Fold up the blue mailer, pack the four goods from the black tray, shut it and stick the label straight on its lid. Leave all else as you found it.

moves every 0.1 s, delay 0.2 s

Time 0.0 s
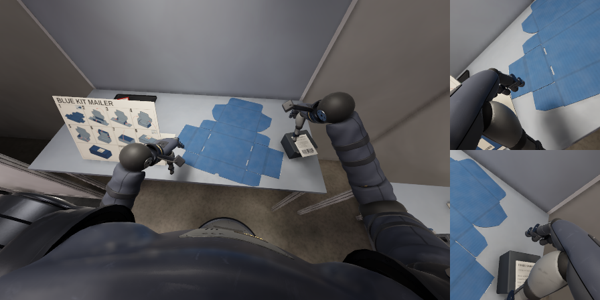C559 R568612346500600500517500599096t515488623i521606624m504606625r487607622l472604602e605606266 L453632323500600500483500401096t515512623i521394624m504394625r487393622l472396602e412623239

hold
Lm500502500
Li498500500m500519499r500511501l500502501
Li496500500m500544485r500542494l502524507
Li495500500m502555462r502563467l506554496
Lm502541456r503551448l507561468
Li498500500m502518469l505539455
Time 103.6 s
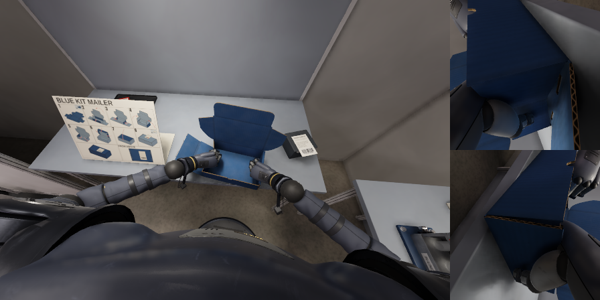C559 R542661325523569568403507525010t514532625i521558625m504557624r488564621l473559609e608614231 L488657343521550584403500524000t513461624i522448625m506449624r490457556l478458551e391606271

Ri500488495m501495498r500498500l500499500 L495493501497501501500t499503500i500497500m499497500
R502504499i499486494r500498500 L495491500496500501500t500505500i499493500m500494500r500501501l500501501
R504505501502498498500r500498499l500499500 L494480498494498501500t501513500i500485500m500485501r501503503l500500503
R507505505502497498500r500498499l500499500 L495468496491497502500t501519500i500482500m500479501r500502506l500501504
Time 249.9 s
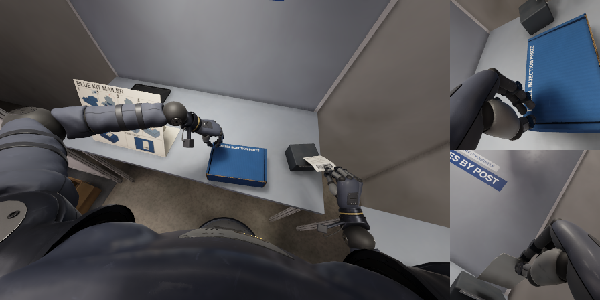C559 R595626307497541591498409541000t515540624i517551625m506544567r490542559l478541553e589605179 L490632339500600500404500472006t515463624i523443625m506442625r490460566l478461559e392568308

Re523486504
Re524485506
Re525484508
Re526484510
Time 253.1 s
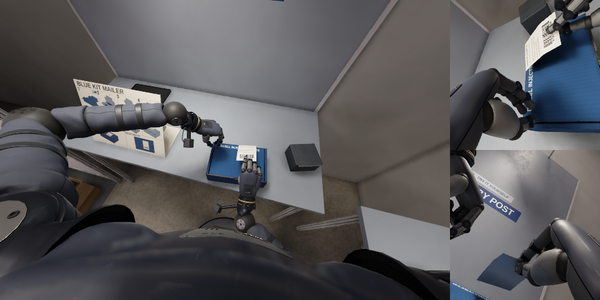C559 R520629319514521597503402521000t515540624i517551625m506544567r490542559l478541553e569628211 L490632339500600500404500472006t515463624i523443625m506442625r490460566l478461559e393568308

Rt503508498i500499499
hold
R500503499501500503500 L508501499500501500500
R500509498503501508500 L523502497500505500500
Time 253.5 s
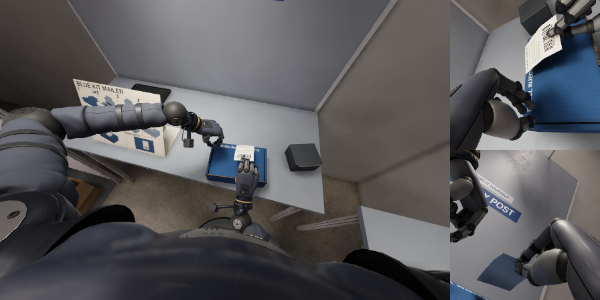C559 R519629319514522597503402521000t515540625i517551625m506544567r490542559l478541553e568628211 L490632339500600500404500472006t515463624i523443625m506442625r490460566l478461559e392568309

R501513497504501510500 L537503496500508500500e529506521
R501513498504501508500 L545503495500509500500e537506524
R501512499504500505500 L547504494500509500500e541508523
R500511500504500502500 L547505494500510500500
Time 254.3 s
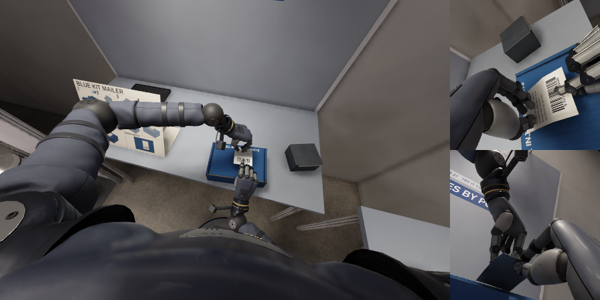C559 R519636318513514598516402512000t516540625i517551625m506544567r490542559l478541553e565629216 L519638335499600500400499493006t515463624i523443625m506442625r490460566l478461559e418575322

L500512500
L500509500
L500508500
L500507500
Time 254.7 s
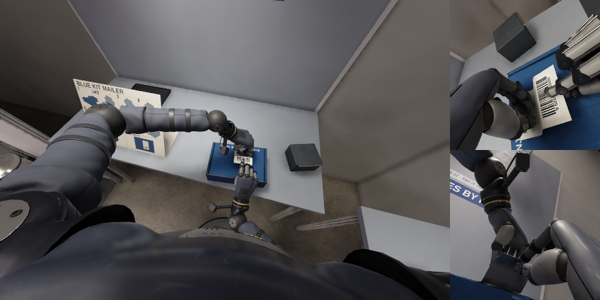C559 R520637319513514598516402512000t516540625i517551625m506544567r490542559l478541553e565630217 L521643335500600500400500494006t515463624i523443625m506442625r490460566l478461559e420578322

L500508499
R501500501
L499508500500501500500m501499500
hold
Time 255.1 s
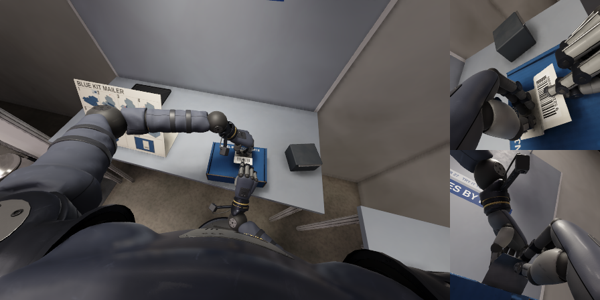C559 R520637319513514598516402512000t516540625i517551625m506544567r490542559l478541553e565630217 L521644335500600500400500493006t515464624i523443625m506443625r490460566l478461559e421578322

Lt499499500
Lm500499501
hold
Rt501507498i500500499
Rt500502499
Rt500499500i500501500
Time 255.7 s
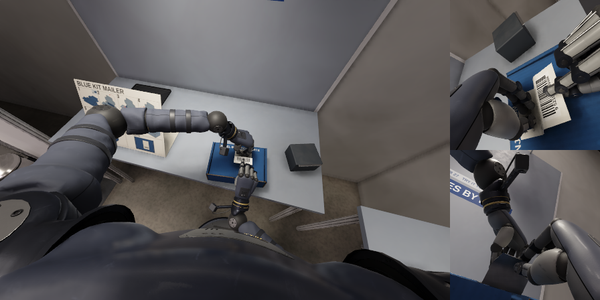C559 R520637319513514598516402512000t516540625i517551625m506544567r490542559l478541553e565630217 L521644335500600500400500494006t515464624i523443625m507443625r490460566l478461559e421578322

Rt500498500i499503501
Rt500497500i499505501
Rt500496500i499506502 L499508500
R500501501t500488499i498513500m500500503r500500502l500500502
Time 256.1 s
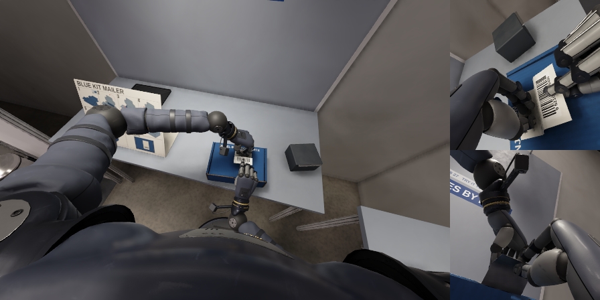C559 R520636319513514598516402512000t516537625i516552626m506544567r490542559l478541553e565630217 L521644335500600501400500494006t515464624i523443625m506443625r490460566l478461559e421578322

Rt500485499i498515500m500500505r500500503
Rt500485498i499511499m500500502r500500504 Lt498499500
Rt501490499m500500502l500500502
Ri500501499m500500502 Lm500499501
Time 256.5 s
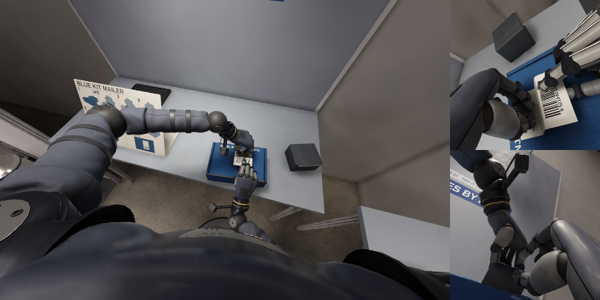C559 R520637319513514598516402512014t514525624i515564626m506544571r490541561l478541555e565630217 L521644335500600501400500494006t515464624i523443625m506443625r490460566l478461559e420578322

Rr500500502l500500502
Rt502498500m500500502
Rt502500500m500500502l500500502
Rt502501501r500499501
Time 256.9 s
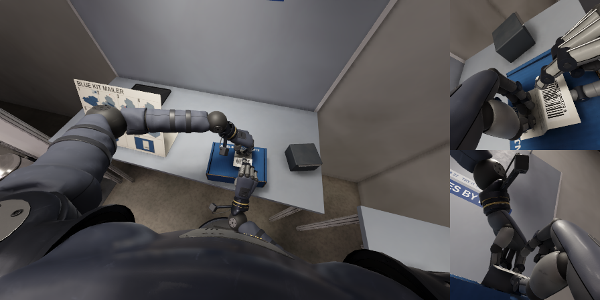C559 R520636319513514598516402512020t514520623i515566625m506544573r490541564l478541557e565630217 L521644335500600501400500494006t515464624i523443625m506443625r490460566l478461559e420578322

Rt502501501
R500501501t502502501r500499501l501499501 Lt499498500m500498501
hold
Rt502502500l501499501
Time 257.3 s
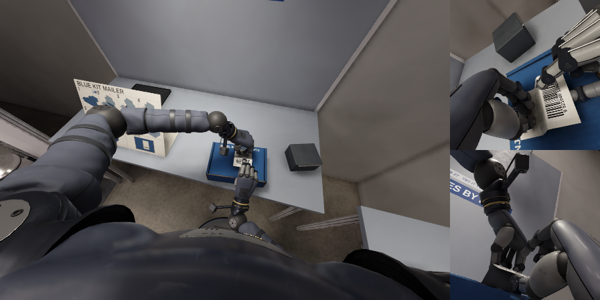C559 R520637319513514598516402512018t515522624i515567625m507543574r490541565l478540559e565630217 L521644335500600501400500494006t515464624i523443625m506443625r490460566l478461559e420578322

Rt501502500
hold
Rt499503500
Rt499503500
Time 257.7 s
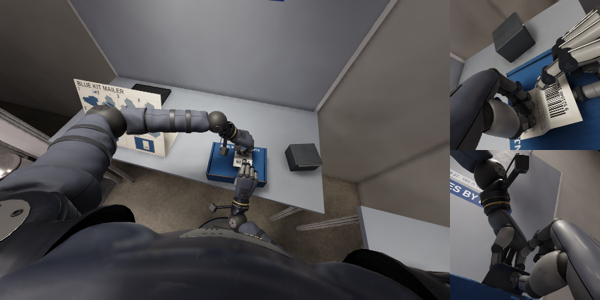C559 R520637319513514598516402512016t516524624i515567625m507543574r490540566l479539560e565630217 L521644335500600501400500494006t515463625i523443625m506442625r490460566l478461559e421578322

hold
hold
Lt499499500
hold
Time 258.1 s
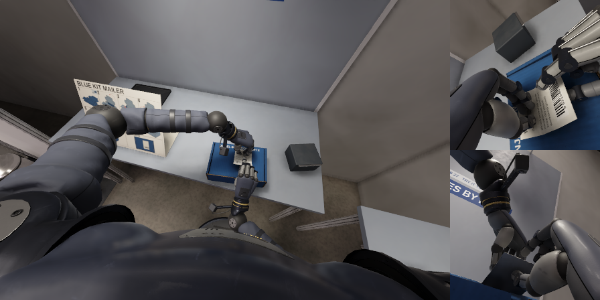C559 R520637319513514598516402512013t515527624i515567625m507543574r490540566l479539560e565630217 L521644335500600501400500494006t515463625i523443625m506442625r490460566l478461559e421578322

R501501500
R501501498
R500500497
R500500496
R500501495
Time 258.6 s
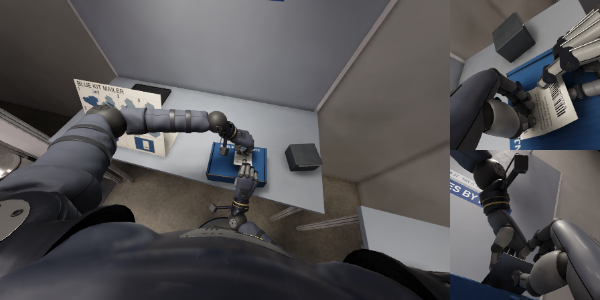C559 R520637319513514598516402512013t515527624i515567625m507543574r490540566l479539560e565630217 L521644335500600500400500494006t515463625i523443625m506442625r490460566l478461559e421578322

R499502494 Lt500500499
R498501492 Lm500499501
R498501490
R498500486
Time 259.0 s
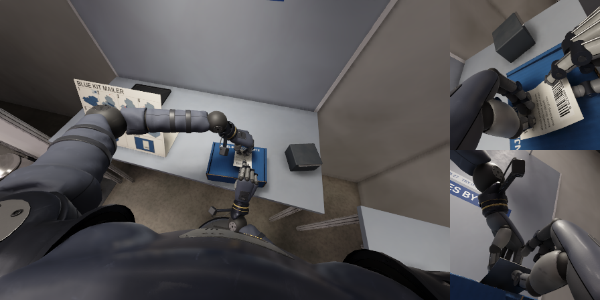C559 R519637316513514598516402512013t515527624i515567625m507543574r490540566l479539560e566629215 L521644335500600500400500494006t515463625i523443625m506442625r490460566l478461559e421578322

R498499482 Lm500499501
R498498479 Lt501495499i500502500m500502500r500500499
R497497479e505496488 Lt501490497i499504499m500504498r500500497l501499498
R498498487 Lt501487496i499505498m500506497
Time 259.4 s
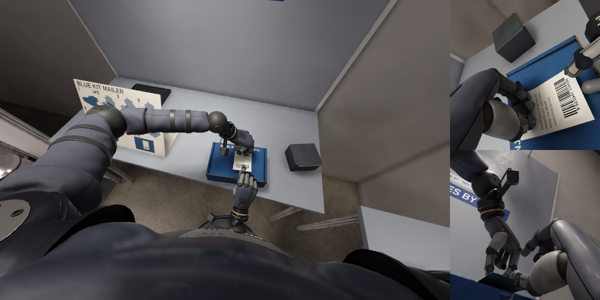C559 R518637309513514598516402512013t515527624i515567625m507543574r490540566l479539560e566628210 L521644335501600501400501494006t515464624i523443625m506443625r490460566l478461559e420578322

Lt501491497m500503498r500500497l501499497
R500500501 Lt499507503i501497501m500496502r500500502l500500502
Li501496502r500500502l500500502
Li501495502
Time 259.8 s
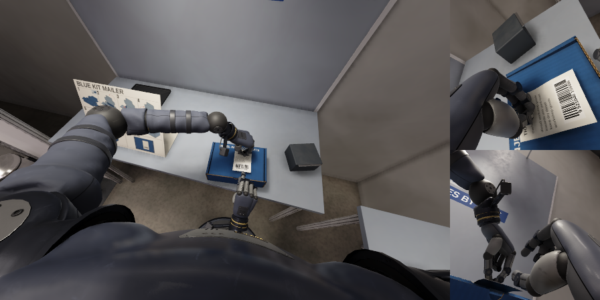C559 R517636303513514598516402512013t515527624i515567625m507543574r490540566l479539560e567627207 L521644335501600500400501495000t516456622i523446624m506447623r490460563l479460557e420579322

Lt499508502m500497502r500500501l500501501
R500501502 Lt499508502i501496502m500497502
Lt499509502i501495502m500496502
Lt499509502
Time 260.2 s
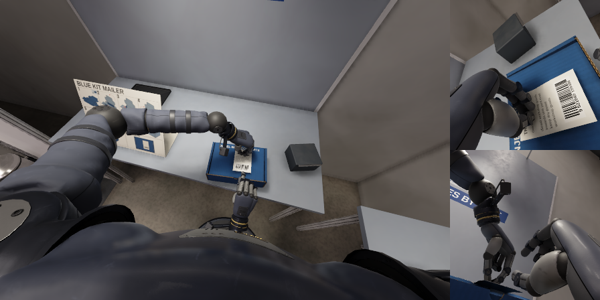C559 R517636303513514598516402512013t515527624i515567625m507543574r490540566l479539560e567627207 L521644335501600501400501494000t515458623i523445625m506445624r490460565l479460559e420579322

Lt499509502i502494502
Lt499509502m501496502
Lt499509502i502494502m501495502
R508498500t500492500i500508500 L498504500t499509502
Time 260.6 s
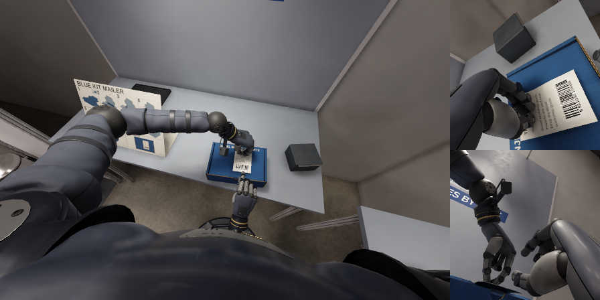C559 R517636304513514598516402512013t515527624i515567625m507543574r490540566l479539560e567627207 L521644335501600501400501494002t515461624i523444625m506444625r490460566l479461560e420579322

R519494497 L499497501i501493501
R528491495 L499493495i501494501
R531489493 L498492483t500499500i500499500m500499500
R530489492 L497497477t501494499i499504499m499502499e493498498
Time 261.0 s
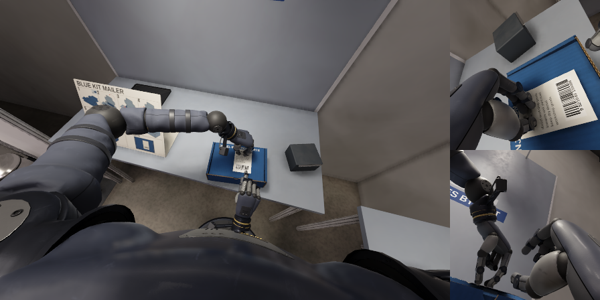C559 R521634303513514598516402512022t515522624i515573625m507543574r490540566l479539560e570626205 L521643335500600500400500494013t514469625i525440627m507441626r490460566l479461560e420578322

R529489492 L497505482m499503499
R530490494 L498509490
R531490494e527486494 L499510496
R529490494e526486495 L500507499t500499500i500501500
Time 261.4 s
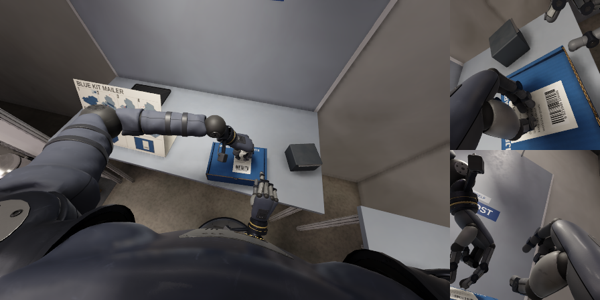C559 R534630300512514598516402512025t515519624i515575625m507543574r490540566l479539560e582621200 L520642328500600501400500494009t515466625i524441626m506441626r490460566l479461560e418578321

R527491494e523486495
R519493496 L499502498
R509497499 L499496496t500498500m501500500
L499492490
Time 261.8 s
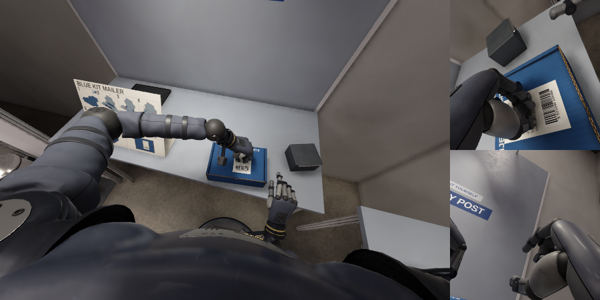C559 R547625297512514598516402512025t515519624i515575625m507543574r490540566l479539560e593615197 L519644327500600501400500494007t515465625i524443626m506443625r490460566l479461560e418579321

L497492481
L496498478t500501500
L497506484t500501500
L499510492
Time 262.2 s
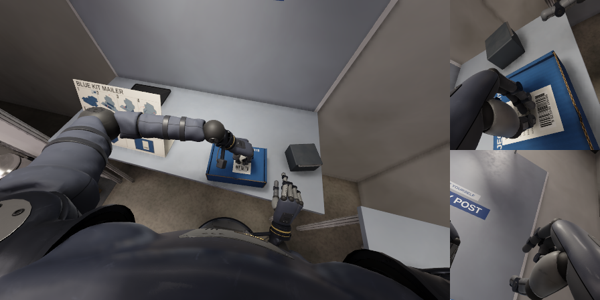C559 R549624296513514598516402512025t515519624i515575625m507543574r490540566l479539560e595614196 L519642321500600500400500494005t515463625i524443626m507443625r490460566l479461560e416579320

L500510496m499500500
L500507498
hold
hold
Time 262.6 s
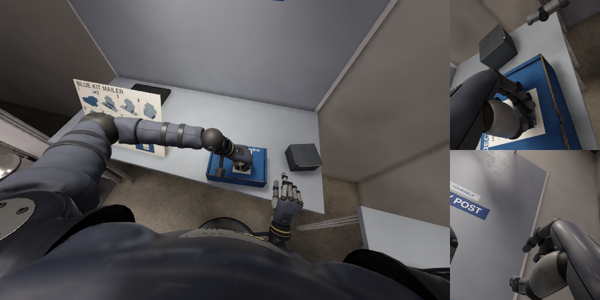C559 R549624296513514598516402512025t515519624i515575625m507543574r490540566l479539560e595614196 L518644317500600500400500494006t514464625i524443626m507443625r490460566l479461560e415582318

Lt502500500
Lm501500500
Lt503499500
L500505500
L500497500t503508500i500491500m500491500
L499482500t503519499i500482499m500480499
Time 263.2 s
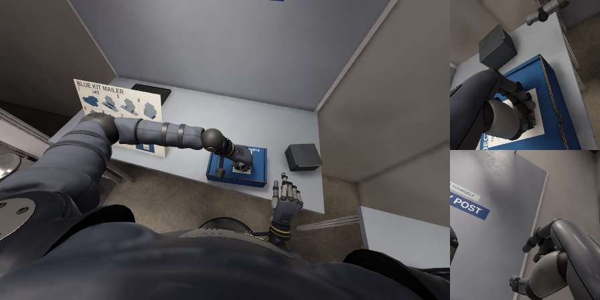C559 R549624296513514598516402512025t515519624i515575625m507543574r490540566l479539560e595614197 L518644317500600500400500494006t514464624i524443626m507443625r490460566l479461560e415582318

R501500500 L493469502500499500500t501521499i499480499m500480499
R500500500 L481467504500498500500t499513500i500488500m500488500
L468474506500497500500t499504501m500497501
L458484508500497500500e461479484
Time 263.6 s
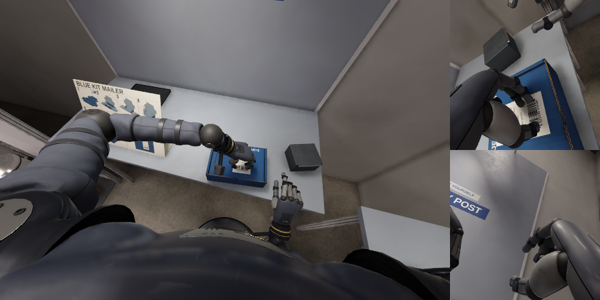C559 R549624296513514598516402512025t515519624i515575625m507543574r490540566l479539560e595614196 L515636317500600500400500493042t516482624i524425625m507424624r490460566l479461560e410576318

L454492509499497500500t499499500e459481478
L453494509499497500500e460481474
L453494509500496500500
L454494509500496500500
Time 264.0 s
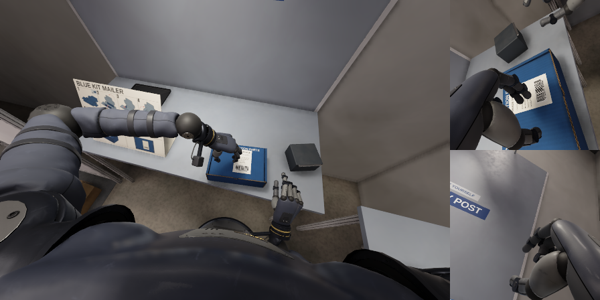C559 R549624296513514598516402512025t515519624i515575625m507543574r490540566l479539560e595614196 L500629320500600500401500489045t516483625i524423625m507423625r490460566l479461560e397570312

L454494509500497501500
L455494509500497501500
L460495508500497500500
L468496506500497500500
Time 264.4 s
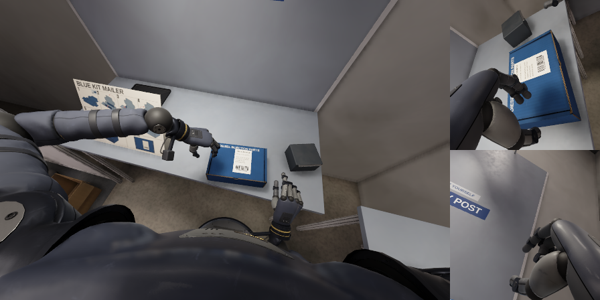C559 R549624296513514598516402512025t515519624i515575625m507543574r490540566l479539560e595614196 L477626325500600500401500483045t515483624i524423625m507423625r490460566l479461560e379561295

L479497504
L491499502
hold
hold
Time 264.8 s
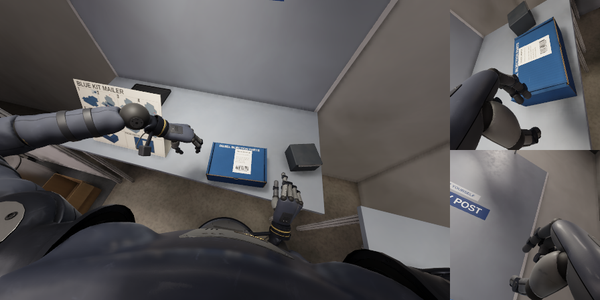C559 R549624296513514598516402512025t515519624i515575625m507543574r490540566l479539560e595614197 L466625327500600501402501480045t515483624i524423625m507423625r490460566l479461560e374558288

hold
hold
hold
hold
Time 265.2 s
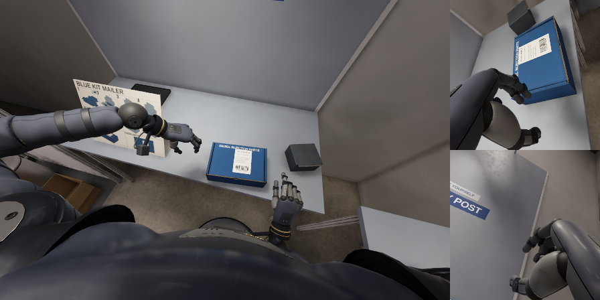C559 R549625296513514598516402512025t515519624i515575625m507543574r490540566l479539560e595614196 L465625327500600500402500480045t515483624i524423625m507423625r490460566l479461560e374558287

hold
hold
hold
hold
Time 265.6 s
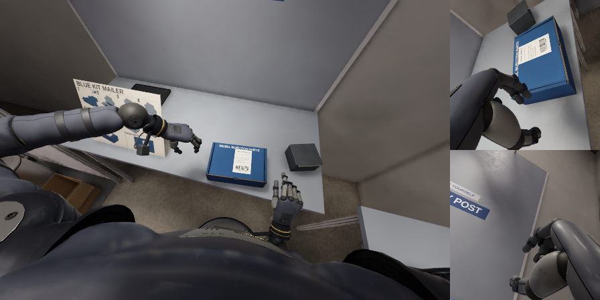C559 R549625296513514598516402512025t515519624i515575625m507543574r490540566l479539560e595614196 L465625327500600500402500480045t515483624i524423625m507423625r490460566l479461560e374558287

hold
hold
hold
hold
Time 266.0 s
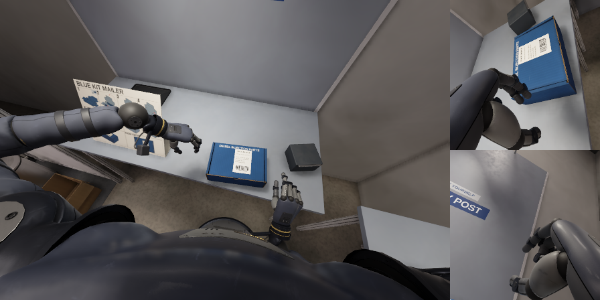C559 R549625296513514598516402512025t515519624i515575625m507543574r490540566l479539560e595614196 L465625327500600500402500480045t515483624i524423625m507423625r490460566l479461560e374558287

done
